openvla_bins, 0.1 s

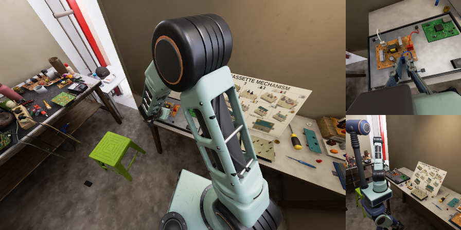R -35 -17 765, 25 0 97, 92 31 -23, 12. Base. Camera 1463, 0 -60 -80

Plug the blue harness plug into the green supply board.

128 125 124 128 128 128 49 128 128 128
